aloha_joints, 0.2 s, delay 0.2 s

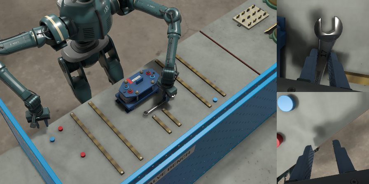R joints 63 104 -97 117 -100 58 43, 246 -487 853, 0 0 -100, -45 -89 0, 35. L joints 92 20 -122 74 102 -60 138, 532 131 848, 0 -1 -100, 100 -3 0, 20. Torso joints 427. Base. Camera 1289 -699 2364, -47 39 -80, 64 77 0
[1.601, 0.358, -2.128, 1.288, 1.776, -1.046, 2.410, 0.18, 1.103, 1.817, -1.698, 2.044, -1.754, 1.005, 0.745, 0.32, 0.427, 0.000, 0.000, 0.000]

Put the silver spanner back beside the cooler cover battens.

[1.580, 0.352, -2.129, 1.273, 1.765, -1.032, 2.407, 0.00, 1.103, 1.817, -1.698, 2.043, -1.754, 1.005, 0.745, 0.32, 0.427, 0.000, 0.000, -0.001]
